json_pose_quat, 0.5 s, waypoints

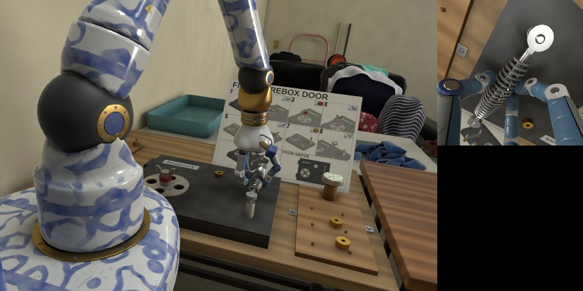R 407 -183 76, 6 -9 -99, -5 99 -9, 22, tips 0 -30 147, 7 9 142, -11 10 143. Camera -272 -256 414, 91 22 -35, 27 -96 9
{"arm": {"position": [0.407, -0.183, 0.076], "rotation": [0.030, -0.028, 0.998, -0.045], "gripper": 0.022, "thumb": [0.000, -0.030, 0.147], "index": [0.007, 0.009, 0.142], "middle": [-0.011, 0.010, 0.143]}}

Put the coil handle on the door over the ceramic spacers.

{"arm": {"position": [0.408, -0.184, 0.065], "rotation": [0.031, -0.028, 0.998, -0.045], "gripper": 0.007, "thumb": [0.000, 0.001, 0.131], "index": [0.010, -0.010, 0.137], "middle": [-0.015, -0.008, 0.139]}}
